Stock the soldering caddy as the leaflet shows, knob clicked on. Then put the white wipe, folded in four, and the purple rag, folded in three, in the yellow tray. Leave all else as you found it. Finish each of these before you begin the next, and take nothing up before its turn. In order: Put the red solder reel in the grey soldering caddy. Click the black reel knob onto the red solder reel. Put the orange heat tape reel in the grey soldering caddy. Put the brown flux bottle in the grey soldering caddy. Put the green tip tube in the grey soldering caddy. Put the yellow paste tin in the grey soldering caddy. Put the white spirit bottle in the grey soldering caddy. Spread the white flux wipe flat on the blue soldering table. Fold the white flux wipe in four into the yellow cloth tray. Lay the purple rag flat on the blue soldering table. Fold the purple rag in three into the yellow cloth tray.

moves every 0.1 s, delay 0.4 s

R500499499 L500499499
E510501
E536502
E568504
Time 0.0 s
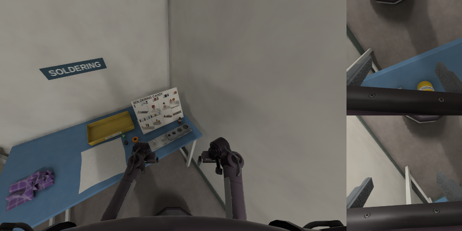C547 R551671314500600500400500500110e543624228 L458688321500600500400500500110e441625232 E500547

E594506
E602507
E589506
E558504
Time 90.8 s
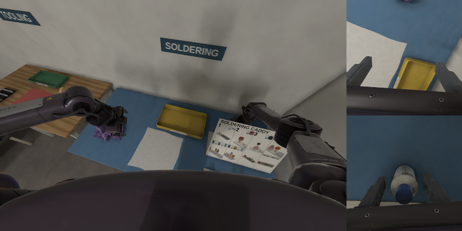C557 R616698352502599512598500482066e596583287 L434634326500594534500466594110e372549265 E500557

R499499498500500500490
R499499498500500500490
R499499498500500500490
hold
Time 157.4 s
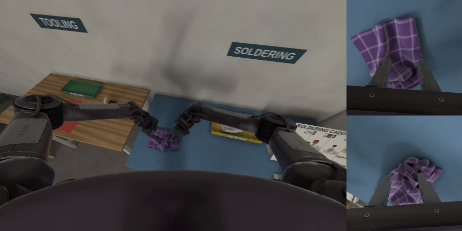C557 R508675332487597519539523411046e585586292 L467680336518597514556478580046e401567297 E500557

R497500481498484497500 L491499485499518504500
R497500482498484497500 L492499485499518504500
R498501483498484496500 L492500484499518504500
R499505486498484496500 L492500485500518504500e498502498
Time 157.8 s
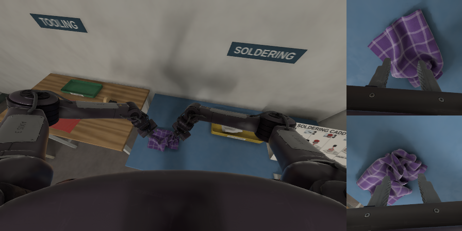C557 R506674324487599511561517422046e584585293 L464680329516598506577483561046e401563298 E500557

R500508490498485497500 L492500485500518504500
R501511493499485497500 L493503487500518504500
R501514496499484496500 L495505491501518504500e504503502
R502516498499484496500 L497509494501518504500e505509501
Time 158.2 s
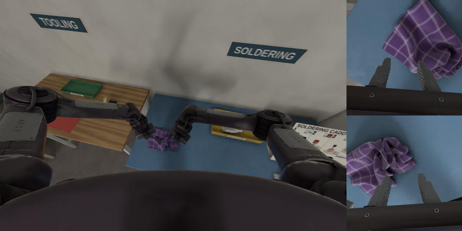C557 R505675317490599506579511440046e581585295 L460680323511599501592489538046e401560299 E500557

R501516499500485496500 L498512497501518503500e509510503
R501514499500486497500 L499513498501516503500
R502511499500489498500 L499511499501513503500
R502506499500494499500 L500506499501508502500
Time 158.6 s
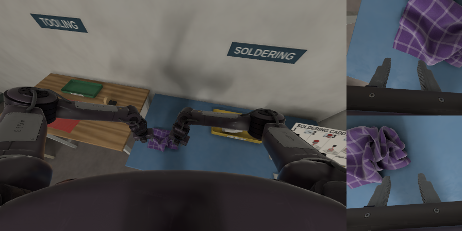C557 R505680314495600501591505460046e576585297 L457681318505600499599495511046e401562299 E500557

hold
L501499499500500500500
hold
R500502499 L501501499
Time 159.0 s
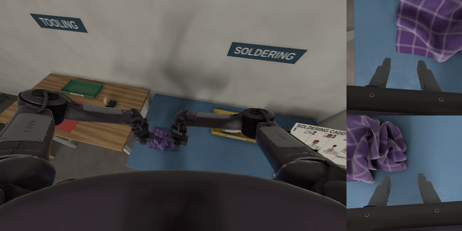C557 R505687314500600500598500480046e572586298 L456687318500600500599500487046e405565300 E500557

R499512499 L500512499e501513496
R499523498 L499523498e503522494
R499530498 L497530497
R499532497 L497531498
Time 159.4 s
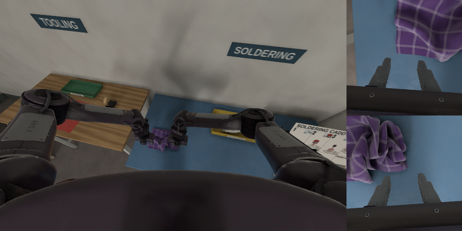C557 R505687314500600500598500481046e571586298 L456687318500600500599500484046e405565300 E500557

R500527498 L499527498
R500521498 L500521499
R500515499501500500500 L500515499
R501511499 L500511499
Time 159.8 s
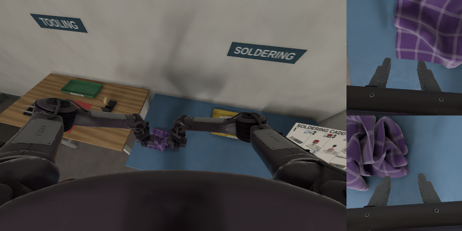C557 R505698314500600500598500481046e568590296 L455698317500600500599500484046e407572299 E500557

R501506500 L500505499
R501502499
hold
hold
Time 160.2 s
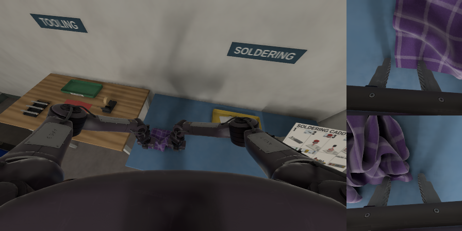C557 R504707313500600500598500481046e563594294 L454707317500600500599500484046e411579298 E500557

R501502499500500500460 L500502499500500500460
R501502499500500499460 L500502499500500500460
R501502499499500499460 L500502499500500501460
L500502499500500501460
L498502499500500501490
